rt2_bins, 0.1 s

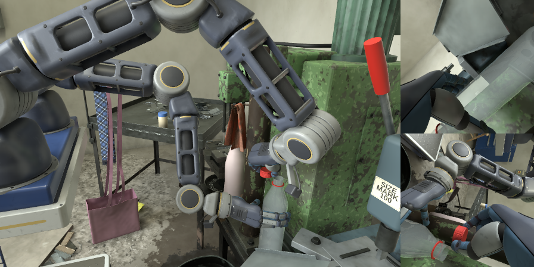R 740 -166 746, 49 41 -77, -64 77 0, 13, tips 12 22 104, 12 59 105, 5 37 53, -8 36 47. L 766 -164 620, 95 26 -17, -26 97 0, 81, tips 13 11 103, 18 -89 104, 3 -89 106, -10 -90 102. Camera 411 -675 1066, 28 89 -35, 96 -29 1

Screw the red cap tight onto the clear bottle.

0 128 128 128 128 128 128 255 128 128 128 128 128 128 128 128 128 128 128 128 134 129 128 128 128 128 0 128 128 128 128 128 128 128 128 128 128 128 128
